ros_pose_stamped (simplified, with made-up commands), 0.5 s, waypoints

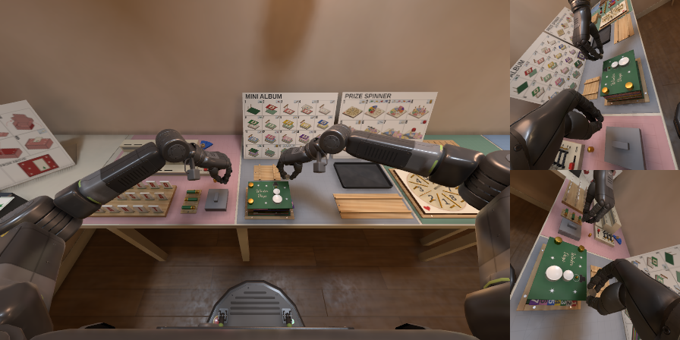R 490 -121 110, 0 -1 -100, 41 91 -1, 11, tips 14 32 125, 24 57 126, 6 59 125, -10 42 56, -22 42 51. L 464 116 115, 0 0 -100, -50 87 0, 0, tips 15 -42 124, 24 -51 125, 6 -50 125, -10 -41 60, -22 -41 55. Base. Head 0 47. Camera 86 0 600, 66 0 -75, 0 -100 0
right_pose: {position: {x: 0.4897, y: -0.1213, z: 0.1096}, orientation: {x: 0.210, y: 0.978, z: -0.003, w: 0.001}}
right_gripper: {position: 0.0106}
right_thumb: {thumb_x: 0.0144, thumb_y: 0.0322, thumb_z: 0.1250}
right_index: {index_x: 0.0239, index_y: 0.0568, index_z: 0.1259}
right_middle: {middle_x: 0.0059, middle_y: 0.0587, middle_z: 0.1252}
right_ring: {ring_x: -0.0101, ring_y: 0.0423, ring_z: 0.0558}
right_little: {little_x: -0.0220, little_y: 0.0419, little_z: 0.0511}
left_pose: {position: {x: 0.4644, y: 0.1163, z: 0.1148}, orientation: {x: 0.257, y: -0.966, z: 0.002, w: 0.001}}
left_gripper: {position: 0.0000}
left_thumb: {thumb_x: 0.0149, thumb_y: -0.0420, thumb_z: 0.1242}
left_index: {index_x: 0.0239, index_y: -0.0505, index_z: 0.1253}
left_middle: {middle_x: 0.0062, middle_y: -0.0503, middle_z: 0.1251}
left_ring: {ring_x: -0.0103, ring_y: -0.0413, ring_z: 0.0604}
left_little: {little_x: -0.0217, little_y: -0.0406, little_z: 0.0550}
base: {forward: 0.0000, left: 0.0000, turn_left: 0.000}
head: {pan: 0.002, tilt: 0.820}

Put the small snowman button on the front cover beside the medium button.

right_pose: {position: {x: 0.4690, y: -0.0805, z: 0.0971}, orientation: {x: 0.172, y: 0.985, z: -0.002, w: 0.000}}
right_gripper: {position: 0.0000}
right_thumb: {thumb_x: 0.0165, thumb_y: 0.0475, thumb_z: 0.1207}
right_index: {index_x: 0.0220, index_y: 0.0486, index_z: 0.1229}
right_middle: {middle_x: 0.0062, middle_y: 0.0520, middle_z: 0.1226}
right_ring: {ring_x: -0.0107, ring_y: 0.0428, ring_z: 0.0553}
right_little: {little_x: -0.0217, little_y: 0.0423, little_z: 0.0507}
left_pose: {position: {x: 0.4644, y: 0.1168, z: 0.1148}, orientation: {x: 0.257, y: -0.966, z: 0.002, w: 0.001}}
left_thumb: {thumb_x: 0.0151, thumb_y: -0.0453, thumb_z: 0.1230}
left_index: {index_x: 0.0235, index_y: -0.0488, index_z: 0.1245}
left_middle: {middle_x: 0.0060, middle_y: -0.0483, middle_z: 0.1241}
left_ring: {ring_x: -0.0105, ring_y: -0.0415, ring_z: 0.0601}
left_little: {little_x: -0.0213, little_y: -0.0406, little_z: 0.0552}
